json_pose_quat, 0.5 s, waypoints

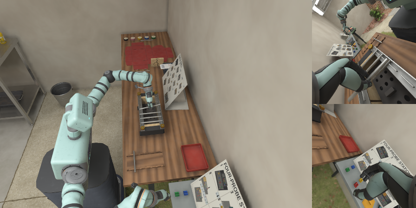R 489 -353 1050, 0 0 -100, 96 28 0, 33, tips 13 17 105, 20 62 105, 5 62 106. L 509 278 1030, 9 0 -100, -9 100 -1, 6, tips 13 -29 105, 17 -47 106, 3 -48 106. Base. Camera 430 -666 2026, 9 69 -72, 99 -13 0
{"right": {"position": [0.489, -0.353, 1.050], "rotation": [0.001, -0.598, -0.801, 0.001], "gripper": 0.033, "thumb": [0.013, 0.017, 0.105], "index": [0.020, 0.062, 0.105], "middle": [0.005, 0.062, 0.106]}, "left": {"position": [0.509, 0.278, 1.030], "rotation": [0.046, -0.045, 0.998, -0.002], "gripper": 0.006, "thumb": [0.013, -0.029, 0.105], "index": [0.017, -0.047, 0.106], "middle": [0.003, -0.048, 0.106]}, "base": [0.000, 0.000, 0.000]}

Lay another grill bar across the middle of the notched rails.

{"right": {"gripper": 0.032, "thumb": [0.013, 0.017, 0.104], "middle": [0.005, 0.061, 0.105]}, "left": {"position": [0.511, 0.297, 1.016], "rotation": [0.045, -0.001, 0.999, -0.002], "gripper": 0.000, "thumb": [0.014, -0.037, 0.102], "index": [0.017, -0.040, 0.104], "middle": [0.004, -0.045, 0.104]}}
